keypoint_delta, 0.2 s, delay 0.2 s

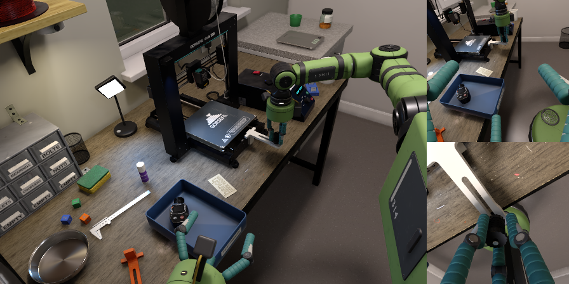R 168 666 773, 0 100 -1, 61 0 79, 26. L -24 466 289, 30 24 92, 93 -30 -22, 102. Camera 1511, -5 65 75, 100 7 0

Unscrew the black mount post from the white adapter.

R500499500545501503451501495 L500500500
